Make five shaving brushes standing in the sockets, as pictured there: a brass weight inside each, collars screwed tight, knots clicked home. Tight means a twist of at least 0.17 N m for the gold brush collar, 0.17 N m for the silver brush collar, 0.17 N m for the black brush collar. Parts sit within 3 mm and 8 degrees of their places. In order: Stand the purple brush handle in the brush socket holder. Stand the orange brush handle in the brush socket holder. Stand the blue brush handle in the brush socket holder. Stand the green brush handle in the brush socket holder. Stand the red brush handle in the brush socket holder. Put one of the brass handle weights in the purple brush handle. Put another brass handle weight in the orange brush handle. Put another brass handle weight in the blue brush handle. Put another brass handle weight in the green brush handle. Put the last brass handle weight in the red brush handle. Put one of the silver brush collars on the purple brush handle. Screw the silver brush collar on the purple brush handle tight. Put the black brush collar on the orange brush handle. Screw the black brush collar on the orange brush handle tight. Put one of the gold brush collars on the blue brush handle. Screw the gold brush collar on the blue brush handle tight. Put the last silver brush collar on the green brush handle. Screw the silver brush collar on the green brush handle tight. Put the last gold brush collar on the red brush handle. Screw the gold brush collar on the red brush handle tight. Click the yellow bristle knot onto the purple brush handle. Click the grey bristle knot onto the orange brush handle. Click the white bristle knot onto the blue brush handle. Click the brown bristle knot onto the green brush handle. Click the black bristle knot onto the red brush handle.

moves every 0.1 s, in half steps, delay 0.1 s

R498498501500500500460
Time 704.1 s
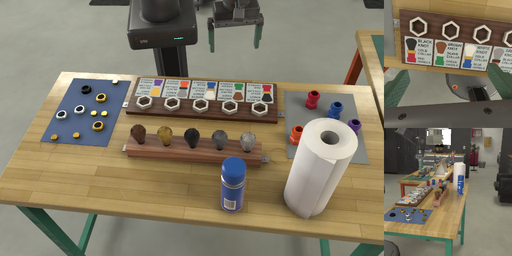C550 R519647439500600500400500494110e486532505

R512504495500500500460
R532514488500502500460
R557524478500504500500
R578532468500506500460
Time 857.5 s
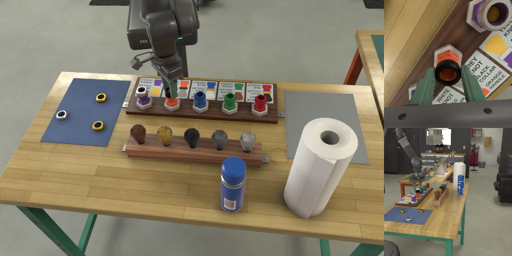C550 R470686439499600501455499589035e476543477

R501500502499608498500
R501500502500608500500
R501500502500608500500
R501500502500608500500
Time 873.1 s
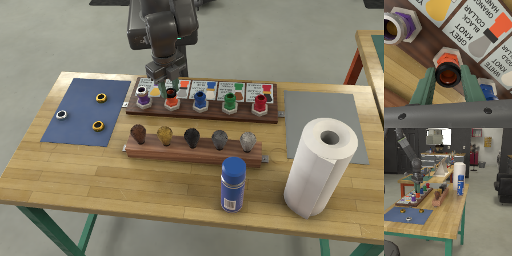C550 R470686439500600500578500563035e476544477

hold
hold
hold
R500500503500494500500
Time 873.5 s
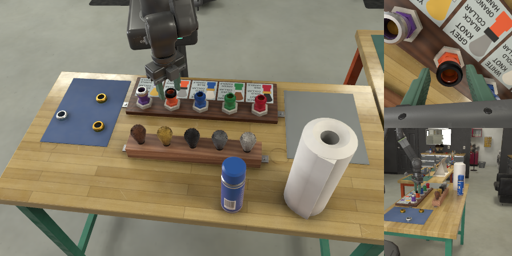C550 R470686438500600500578500562050e476544477

R500500503500456500500
R500500503500414500500
R500498503499398498500
R500498503499396498500
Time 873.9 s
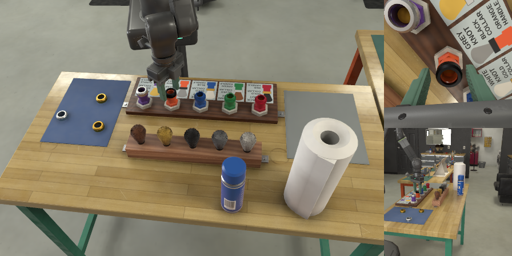C550 R470687439500600500545500589050e476543477

R498498501500394500500
R498498501500394500500
R498500501500394500500
R500500503500394500500
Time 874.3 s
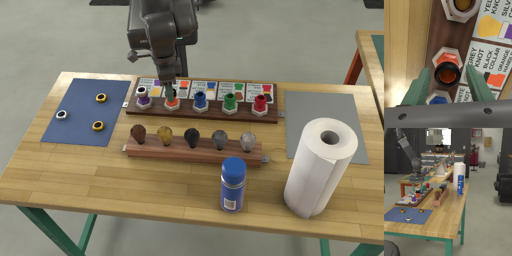C550 R470686439500600500467500594050e476543477

R501498502500394500500
R501498502500396500500
R498498501500396500500
R498500501500394500500
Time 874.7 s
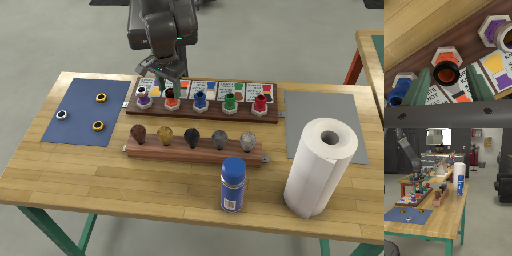C550 R470686439500600500409500541050e476544477

R498498501500394500500
R500498503500394500500
R500498503500394500500
R500500503500394500500
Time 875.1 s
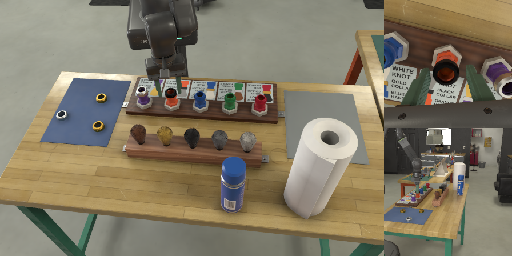C550 R470686439500600501404500472050e476544477

R498500501499396498500
R498496501499402498500
R496478501500438500500
R492462499500474500500
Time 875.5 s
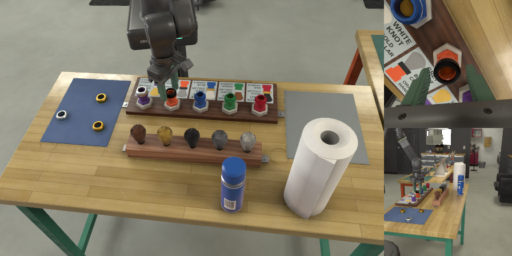C550 R470686439500600500452500412050e476543477

R474462494498484501500
R451472486498480501500
R429488481500474500500
R414500476500468500500
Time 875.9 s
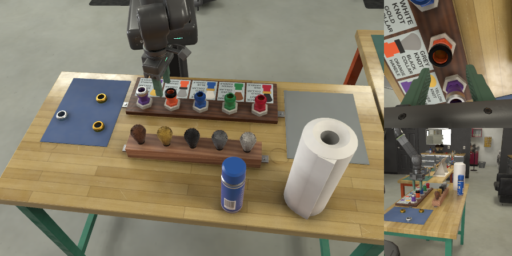C550 R462679436500600500472500404050e468540481

R410508474500466500500
R410512474500466500500
R411520476500464500500
R414524476500464503500
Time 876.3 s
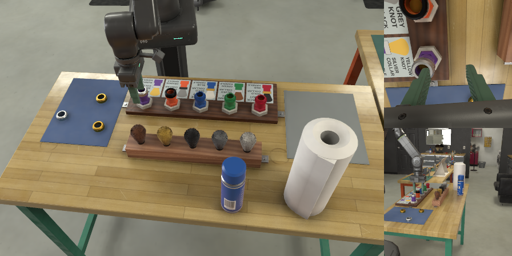C550 R442681430501600500497500400050e457544474

R415530477500466503500
R418534478498466501500
R418536478498466501500
R424534478498468501500
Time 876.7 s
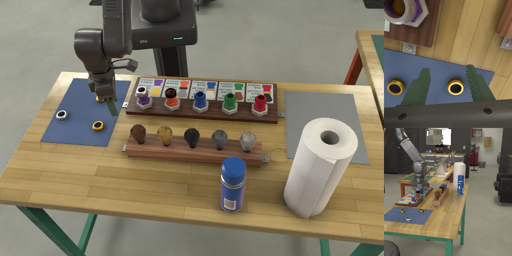C550 R423688424500600500524500403050e445552466

R439526484500474500500
R460516490500482500500
R481508496498490501500
hold
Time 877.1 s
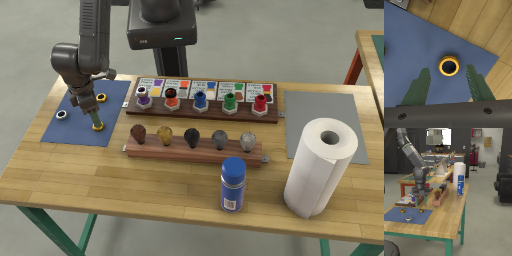C550 R411694421500600501541500409050e439557462

hold
hold
hold
hold
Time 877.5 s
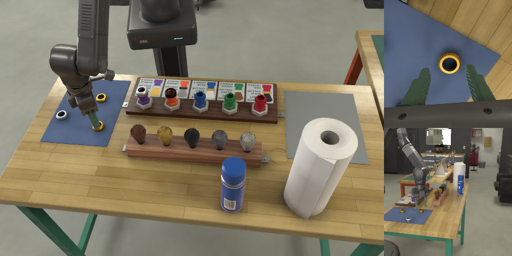C550 R411694421500600500541500409050e439557462

R503498500
R504498499
R503498500
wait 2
R501518502
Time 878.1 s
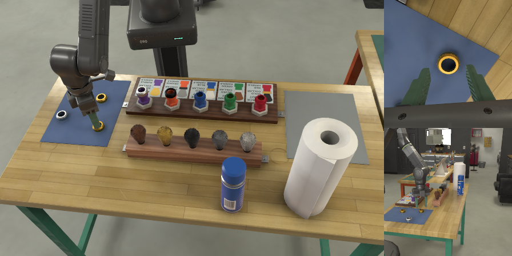C550 R412694420500600500541500409050e439557462

R504536502
R504536502
R501524502500500500479
R500512503
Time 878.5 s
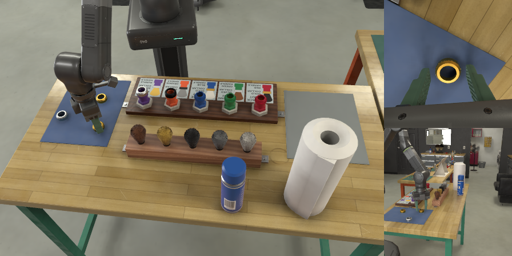C550 R412701420500600500541500409050e438562458

R500504503
R501500502
hold
hold
R501500502500500500492
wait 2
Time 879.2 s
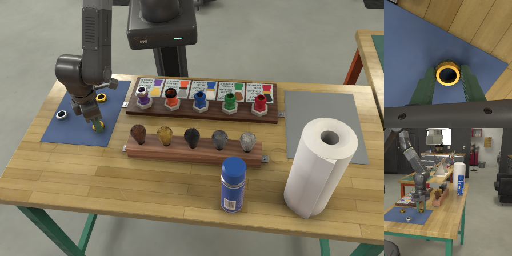C550 R412702421500600500541500409035e438562457

R508478504500496500500
R519456504500488500500
R547448510500478500500
R574454513500468500500
R589462516500464500500
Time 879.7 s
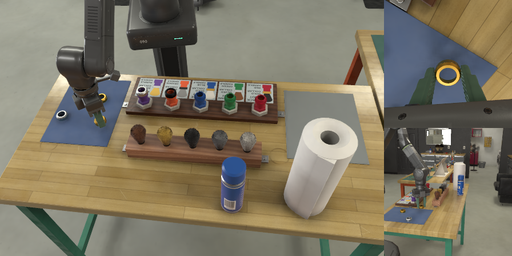C550 R419693422500600500552500415035e445554463

R596468518500462500500
R598472519500462500500
R598472519500462500500
R596472518499462498500
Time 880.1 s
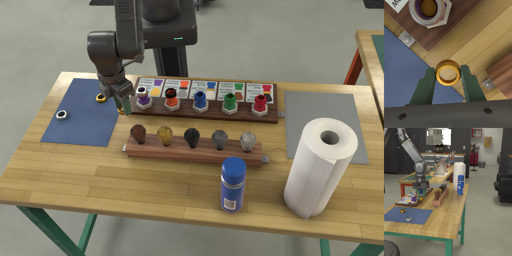C550 R438687425499600500572501431035e456548468

R596472518500462497500
R596476518502462499500
R599480518500462500500
R601488517499464498500
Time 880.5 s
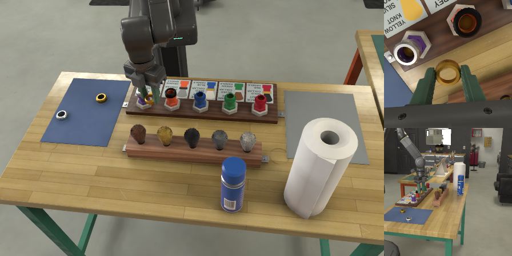C550 R462681430499600500591501458035e472542477

R599496518502464499500
R598502519502462499500
R595504519499464498500
R575504515499472498500
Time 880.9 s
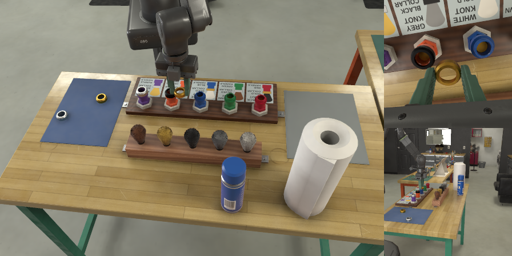C550 R481680433499600500598501482035e481542480

R552504511502480499500
R524502506502490499500
R507500502
hold
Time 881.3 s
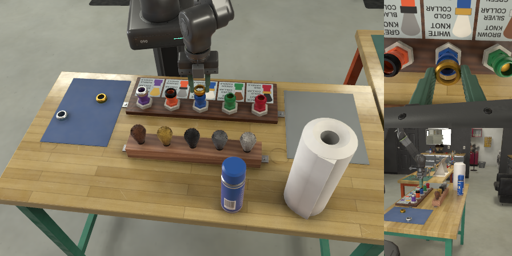C550 R494681435500600500600500498035e488543482

hold
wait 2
R496498501
hold
hold
